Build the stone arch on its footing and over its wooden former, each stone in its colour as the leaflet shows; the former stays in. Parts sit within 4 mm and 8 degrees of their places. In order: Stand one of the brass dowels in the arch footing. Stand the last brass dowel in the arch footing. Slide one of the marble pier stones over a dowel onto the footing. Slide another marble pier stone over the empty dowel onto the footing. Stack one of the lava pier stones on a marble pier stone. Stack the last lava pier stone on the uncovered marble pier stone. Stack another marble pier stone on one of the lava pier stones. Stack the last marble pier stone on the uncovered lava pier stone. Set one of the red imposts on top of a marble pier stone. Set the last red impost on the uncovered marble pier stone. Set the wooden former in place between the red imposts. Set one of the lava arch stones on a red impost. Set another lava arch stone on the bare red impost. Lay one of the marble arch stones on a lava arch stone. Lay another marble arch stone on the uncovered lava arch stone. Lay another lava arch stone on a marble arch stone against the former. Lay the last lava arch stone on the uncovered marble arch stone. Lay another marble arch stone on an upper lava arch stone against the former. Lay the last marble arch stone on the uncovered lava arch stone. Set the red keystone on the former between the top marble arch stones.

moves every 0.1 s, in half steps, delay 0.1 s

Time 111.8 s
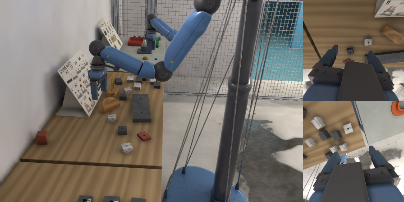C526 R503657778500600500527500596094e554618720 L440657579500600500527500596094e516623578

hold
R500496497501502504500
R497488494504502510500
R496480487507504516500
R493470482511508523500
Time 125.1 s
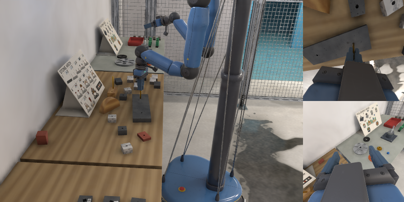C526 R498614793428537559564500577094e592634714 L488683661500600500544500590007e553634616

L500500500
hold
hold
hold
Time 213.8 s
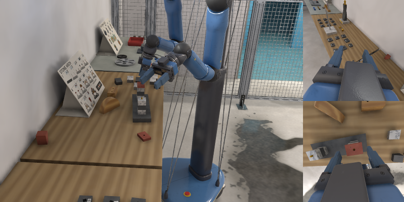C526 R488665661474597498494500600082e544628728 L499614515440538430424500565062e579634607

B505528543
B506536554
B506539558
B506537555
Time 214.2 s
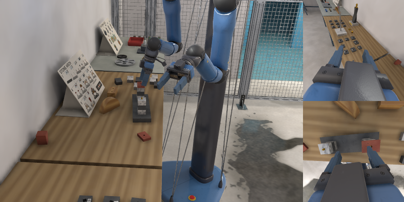C526 R492665641475597494482501598082e540628714 L520613498449537423417501555062e589634598

B505529546
B503518530
B501507513
hold
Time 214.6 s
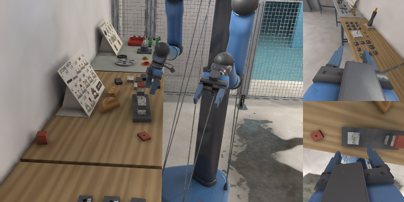C526 R501665616475596492469499595082e538628696 L549615477459538417410500544062e602634589

hold
hold
hold
hold
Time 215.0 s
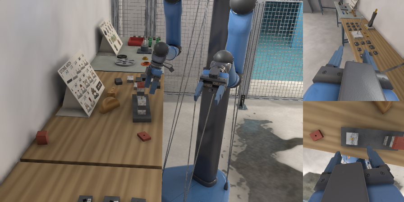C526 R500665618476597491468501595082e537628696 L548613480460537416410501543062e602634589

hold
hold
hold
hold
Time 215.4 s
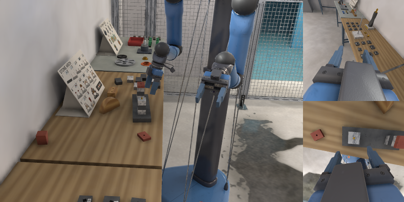C526 R501665616475596491468500595082e537628696 L550614478460538416410500543062e602634589

R499502490503490500480
R500504475504480499500
R497508458508466497500
R496514448511454497500
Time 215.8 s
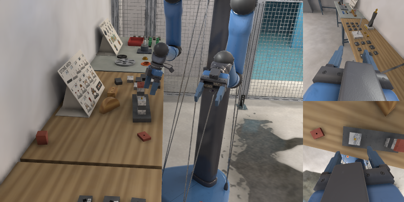C526 R500665615477597491461499592082e537629694 L549614479460538416410500543062e602634589

R494518438511446497500
R494522435513440496500
R493524434511438494500
R494528432510438496500
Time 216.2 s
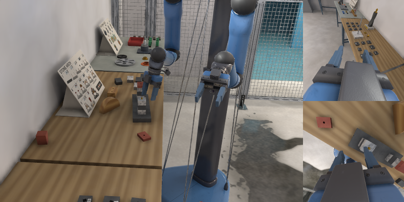C526 R499670601482598492428493569062e533633680 L549614479460538416410500543062e602634589

R494532432510438496500
R494534432510438496500
R494536432510438496500
R494540432508438494500
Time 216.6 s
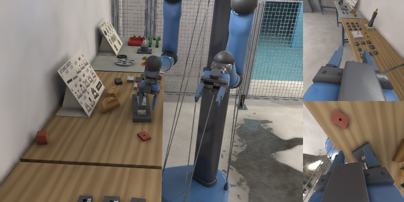C526 R498677586490599493404492527062e528634665 L549614479460538416410500543062e602634589

R493544434508438494500
R494546435507438496500
R496546439506442494500
R496544445504448496500
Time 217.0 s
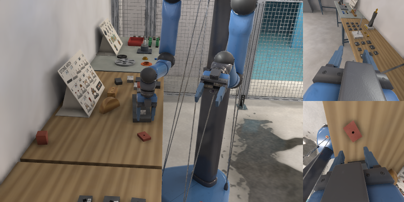C526 R496687571496600497402496479062e523632649 L549614479460538416410500543062e602634589

R496534459503460497500
R498522473501474496500
R499510487500488497500
hold
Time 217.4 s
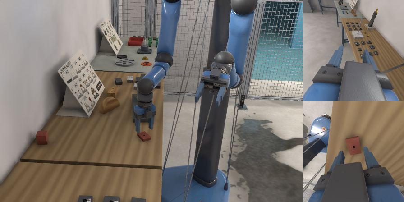C526 R496695562500600500413500450062e519629638 L549614478460538416410500543062e602634589

R500498500499500501500
hold
hold
hold
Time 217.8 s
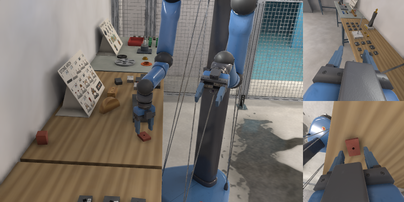C526 R495695561500600500414500449062e519629637 L549614479460538416410500543062e602634589

R500516500
R500532500
R501536499
R501534499500498500500
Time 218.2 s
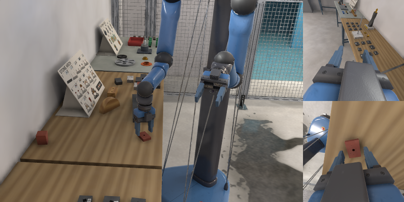C526 R496699561500600500414500449062e519629637 L549614479460538416410500543062e602634589

R501520499
R500506500
hold
R500500500500500500473
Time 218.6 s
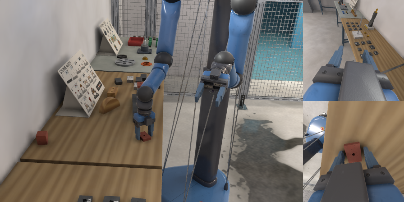C526 R496703561500600500414500448062e519628636 L549614479460538416410500543062e602634589

hold
hold
hold
hold
hold
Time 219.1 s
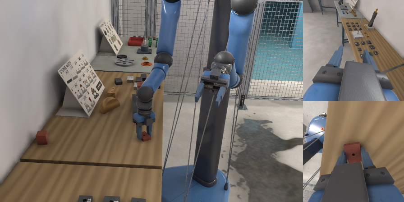C526 R496703561500600500414500448044e519628635 L549614479460538416410500543062e602634589

hold
hold
R501482501
R500462506500502500500
R497444525500508500500
